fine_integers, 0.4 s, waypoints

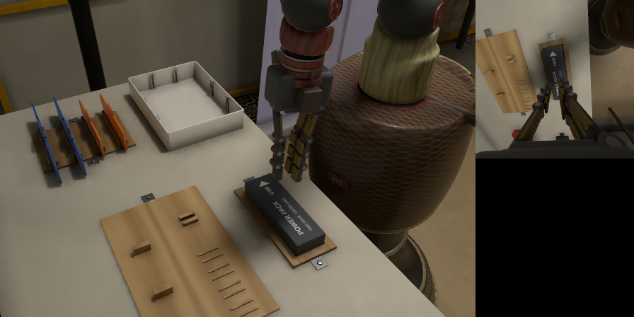R 475 64 127, 13 2 -99, -91 40 -11, 17. Camera 951 455 650, -53 -56 -64, -73 69 -1
47488,6407,12706,-16566,25268,-738,1680

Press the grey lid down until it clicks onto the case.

47037,6369,16795,-12342,25280,-1537,6997
